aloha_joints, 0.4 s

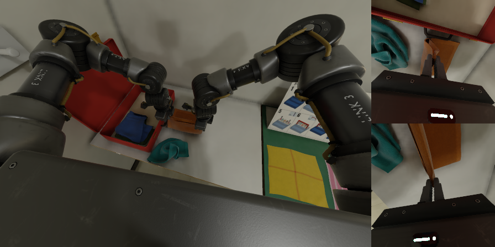R joints 99 -6 -120 104 -64 -11 -65, 468 -10 945, 24 -3 -97, 96 -10 25, 6. L joints 94 25 -114 117 -67 -22 84, 487 172 945, 25 -3 -97, 96 -10 25, 7. Torso joints 817. Base. Head 10 58. Camera 118 12 1498, 52 9 -85, 17 -98 0
[1.636, 0.437, -1.991, 2.048, -1.167, -0.375, 1.466, 0.07, 1.731, -0.101, -2.093, 1.824, -1.118, -0.199, -1.137, 0.06, 0.817, 0.000, 0.000, 0.000, 0.175, 1.013]

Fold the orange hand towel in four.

[1.639, 0.437, -2.008, 2.057, -1.151, -0.374, 1.472, 0.05, 1.723, -0.104, -2.094, 1.832, -1.119, -0.206, -1.127, 0.05, 0.816, 0.000, 0.000, 0.000, 0.175, 1.013]
